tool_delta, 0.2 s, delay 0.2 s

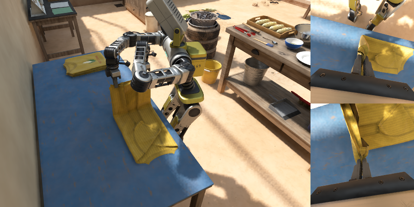R -236 744 1033, 0 100 -1, 43 -1 -90, 4. L -74 744 1111, 1 100 0, 43 -1 -90, 8. Base. Camera 1795, 0 65 76, 100 0 0

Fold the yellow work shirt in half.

R500513488501500500496 L500512488500500500498 B500500500
